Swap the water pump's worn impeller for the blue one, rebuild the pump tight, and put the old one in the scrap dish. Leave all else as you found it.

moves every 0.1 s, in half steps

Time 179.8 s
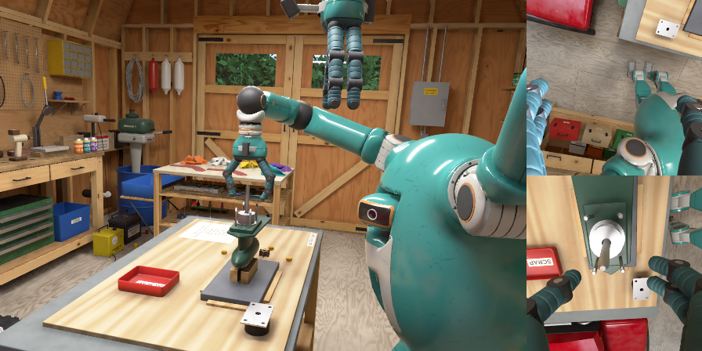C510 R494554488502600499597498476068t500457645i512542646m488542646e528503557 L526494385499600499503501600126t500575645i512426647m488426647e588467357

R517514404e471492430
R518542397
R518564397501500502500
R517578404
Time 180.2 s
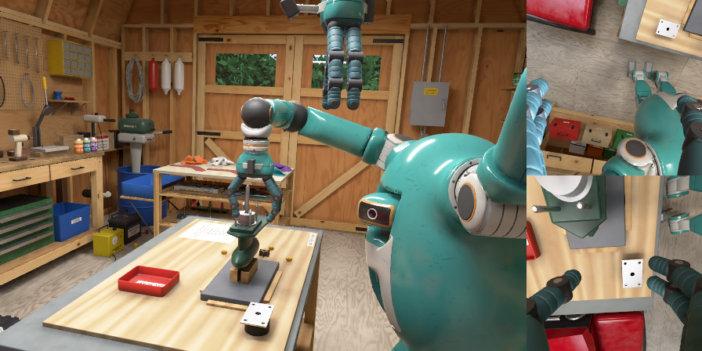C510 R498564467501600500597499477068t500457645i512543646m488542646e522504540 L526494385499600499503501600126t500575645i512426647m488426647e588466357

R516584413
R514588420
R513594427501500502500
R511598434
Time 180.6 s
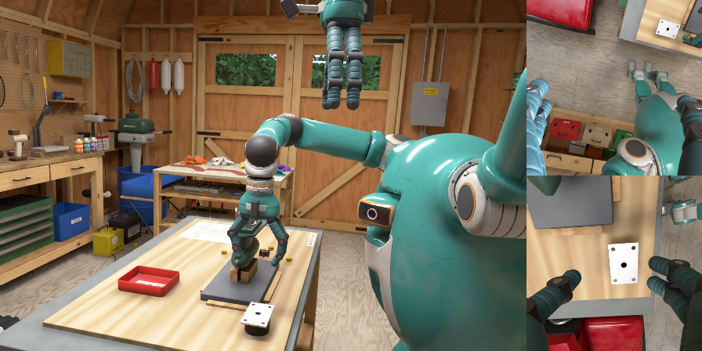C510 R501584450500600501597500477068t500457645i512543646m488542646e517514524 L525494385499600499503501600126t500575645i512426647m488426647e588466357

R510600443
R507594457
R503574475
R501552491
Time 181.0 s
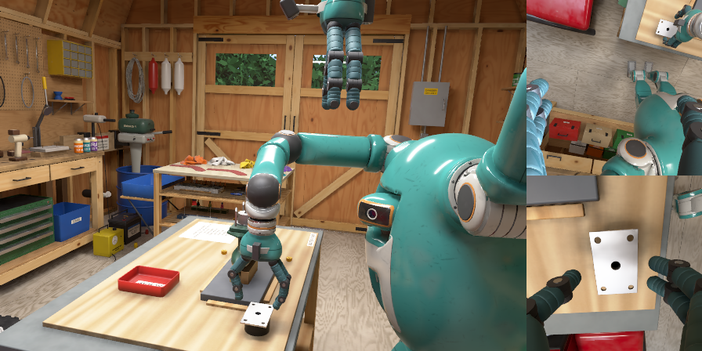C510 R503602442500600501597500477068t500457645i512543646m488542646e516525513 L525494385499600500503501600126t500575645i512426647m488426647e588466357

R501526497
hold
R500500500
hold
R500504500
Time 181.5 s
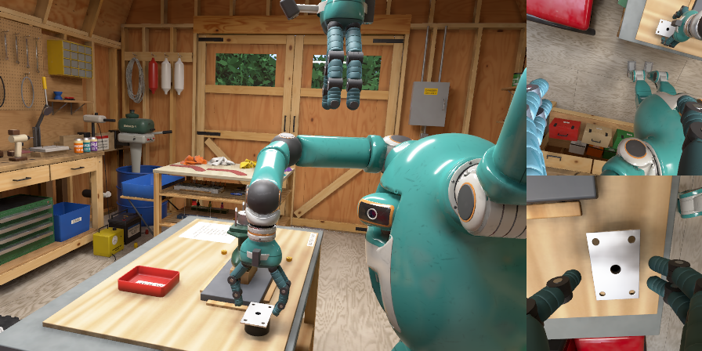C510 R503604441500600500597500477068t500457645i512543646m488542646e516527513 L525494385499600500503500600126t500575645i512426647m488426647e588466357

R500516500
R498530501498500501500
R498536501
R497532499
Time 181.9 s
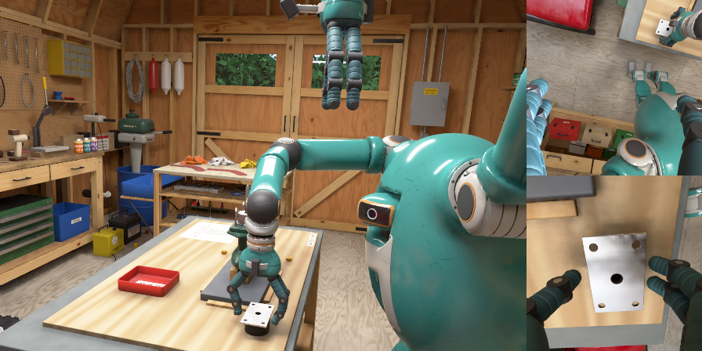C510 R503610441500600500597500477068t500457645i512543646m488542646e516530513 L525494385499600500503500600126t500575645i512426647m488426647e588467357

R500520500
hold
hold
hold
R499500498500498500500t500505500i500495500m500495500
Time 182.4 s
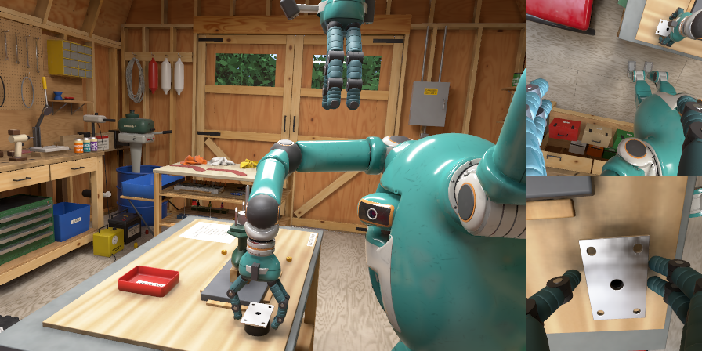C510 R503612441500600500597500477068t500457645i512543646m488542646e517532512 L525494385499600500503500600126t500575645i512426647m488426647e588466357

hold
Rt500505500i500495500m500495500
Rt500505500i500495500m500495500
Rt500505500i500495500m500495500
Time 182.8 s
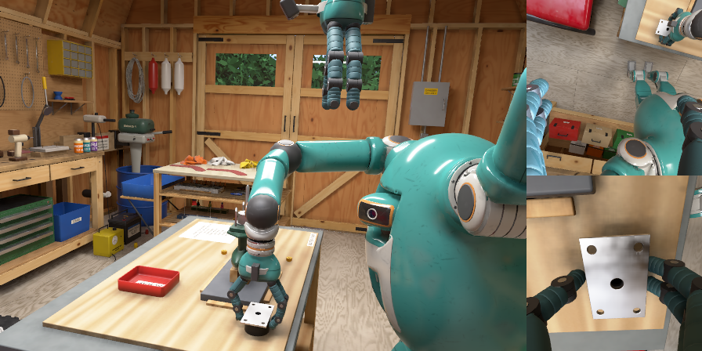C510 R502612441500600500597500478057t500462645i512537646m488537647e517532512 L525494385499600500503500600126t500575645i512426647m488426647e588466357

Rt500505500i500495500m500495500
Rt500505500i500495500m500495500
Rt500501500i500495500m500499500
Rt500509498i500494499m500493499
Rt500526491i500482495m500480495
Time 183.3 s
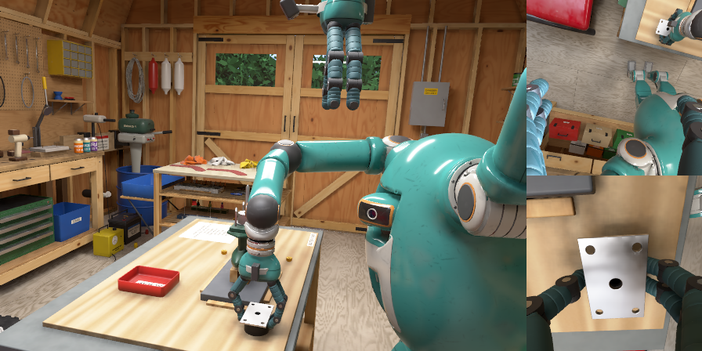C510 R502612441500600500597500478048t500467645i512532646m488533647e517532512 L525494385499600500503500600126t500575645i512426647m488426647e588466357

R498500501502498499500t500540482i500470490m500469490
Rt500542480i500468489m500467488
Ri500467488m500465487
hold
hold
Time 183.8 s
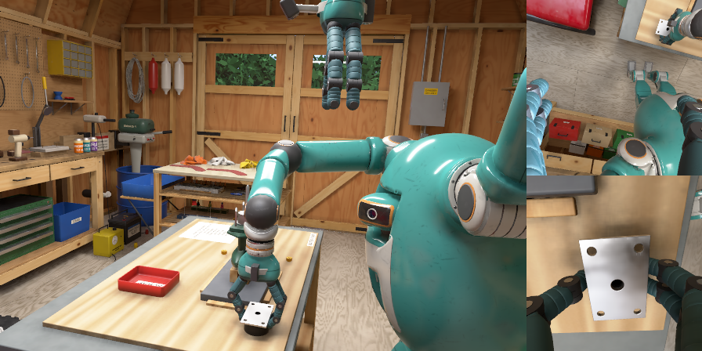C510 R502612441500600500598500478045t500469644i512531646m488532646e517532512 L525494385499600500503501600126t500575645i512426647m488426647e588466357

R502482499
R501460502500502500500
R498432507
R498410516
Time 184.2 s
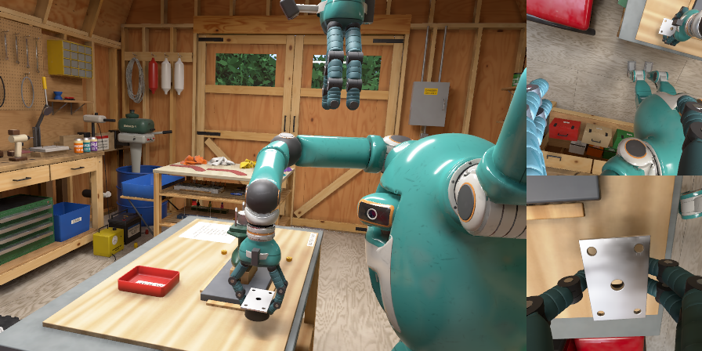C510 R502601442500600500597500478045t500469644i512531646m488532646e516527513 L525494385499600500503500600126t500575645i512426647m488426647e588467357

R496392527
R492386541
R492388552500500500500
R491392559
